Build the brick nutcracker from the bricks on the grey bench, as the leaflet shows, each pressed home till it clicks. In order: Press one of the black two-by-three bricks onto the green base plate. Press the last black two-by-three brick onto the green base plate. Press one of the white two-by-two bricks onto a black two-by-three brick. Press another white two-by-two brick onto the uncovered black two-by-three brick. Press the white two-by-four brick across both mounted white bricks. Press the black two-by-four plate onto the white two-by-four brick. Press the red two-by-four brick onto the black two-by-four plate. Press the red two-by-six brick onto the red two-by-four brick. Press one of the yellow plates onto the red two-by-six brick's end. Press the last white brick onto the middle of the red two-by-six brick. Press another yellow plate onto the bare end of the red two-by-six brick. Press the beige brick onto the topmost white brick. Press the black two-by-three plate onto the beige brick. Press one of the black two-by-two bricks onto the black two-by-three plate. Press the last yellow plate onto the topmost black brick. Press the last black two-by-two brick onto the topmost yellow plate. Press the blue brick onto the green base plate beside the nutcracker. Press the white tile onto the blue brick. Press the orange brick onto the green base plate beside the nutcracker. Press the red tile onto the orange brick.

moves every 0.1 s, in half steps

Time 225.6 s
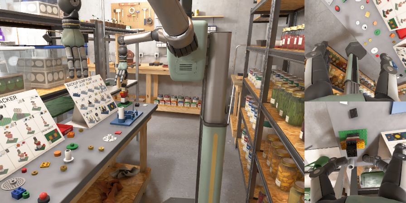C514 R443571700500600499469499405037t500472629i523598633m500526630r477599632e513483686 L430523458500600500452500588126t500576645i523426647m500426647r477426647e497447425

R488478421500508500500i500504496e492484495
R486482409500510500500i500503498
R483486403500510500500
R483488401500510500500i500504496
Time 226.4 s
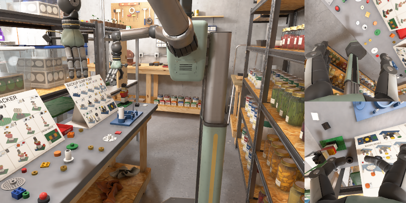C514 R436566662500600500456500410042t500469629i523602629m500529631r477602630e505478682 L430524457500600500452500588126t500576645i523426647m500426647r477426647e497447425

R492494450e473482482
R495494460500502500500e479484485
R498496472e485490489
R499496480
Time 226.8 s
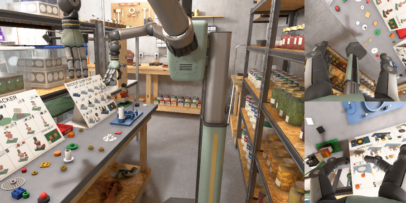C514 R435565653500600501454501411042t500469629i523603629m500529631r477602630e501474679 L430524457500600500452500588126t500576645i523426647m500426647r477426647e497447425

R501498490
hold
hold
R502498500500502502500
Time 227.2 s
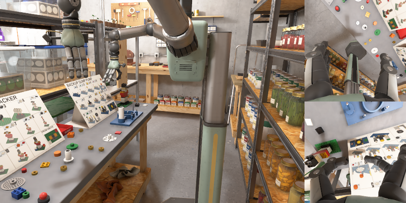C514 R435565652500600500454500411042t500469629i523603629m500529631r477602630e500474678 L430524457500600500452500588126t500576645i523426647m500426647r477426647e497447425

hold
R502498500500500500500
hold
hold
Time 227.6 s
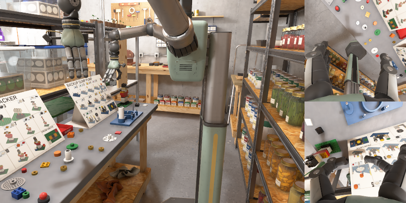C514 R435565652500600500454500411042t500469629i523603629m500529631r477602630e501474679 L430524457500600500452500588126t500576645i523426647m500426647r477426647e497447425

B501504506
B501511517
B502518530
B502525540
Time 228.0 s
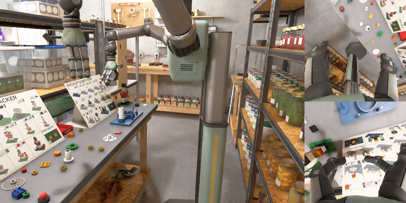C514 R429565643500600500458500409042t500469629i523603629m500529631r477602630e493474672 L434523448500600500448500586126t500576645i523426647m500426647r477426647e502447418

B503532551
B503538559
B503542567
B503545572
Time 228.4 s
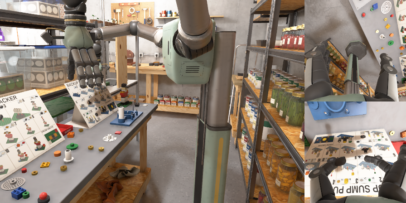C514 R413565608500600500472500404042t500469629i523603629m500529631r477602630e470474643 L447524417500600500436500577126t500576645i523426647m500426647r477426647e523447394

B503546575
B502547576
B502546575
B503544572
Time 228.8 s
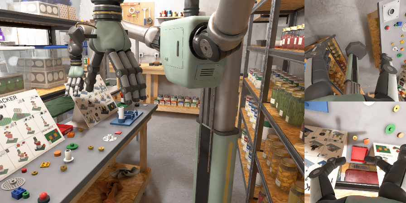C514 R400565547500600500498500400042t500469629i523603629m500529631r477602630e447474600 L482524370500600500418500558126t500576645i523426647m500426647r477426647e557447371

B503541566
B502537559
B502531549
B502525541
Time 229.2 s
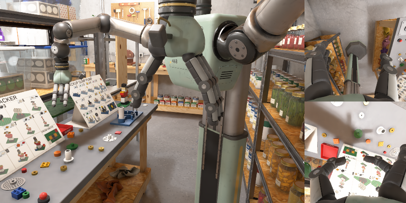C514 R401564502500600501516501401042t500469629i523603629m500529631r477602630e437474563 L514524343499600501409499542126t500576645i523426647m500426647r477426647e587447358

B502518531
B501510518
hold
hold
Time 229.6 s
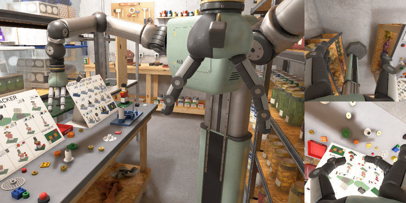C514 R403564487500600501522501403042t500469629i523603629m500529631r477602630e435474551 L526524336499600501407499536126t500576645i523426647m500426647r477426647e597447355

hold
hold
hold
R501508490
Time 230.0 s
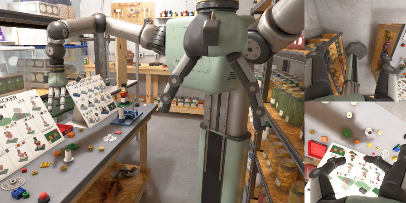C514 R402565488500600500522500402042t500469629i523603629m500529631r477602630e435474551 L525523337500600500407500536126t500576645i523426647m500426647r477426647e597447355

R497522484
R490538479
R486550471
R483564461498500500500
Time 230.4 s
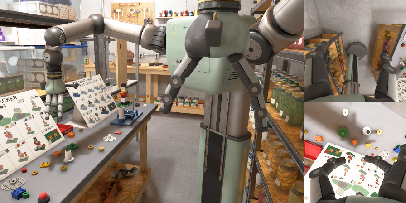C514 R400573483500600500522500402042t500469629i523603629m500529631r477602630e432477545 L525524337500600500407500536126t500576645i523426647m500426647r477426647e597447355

R481574455496502500500
R481582451e479538433
R480584447e483538427
R481580451496500502500e487544431
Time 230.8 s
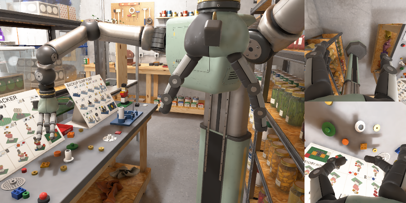C514 R396591472501600499521499402042t500469629i523603629m500529631r477602630e428485530 L525524337500600500407500536126t500576645i523426647m500426647r477426647e597447355

R481574457e492550438
R484566465496500500500e494542444
R490556473e499538452
R495546482
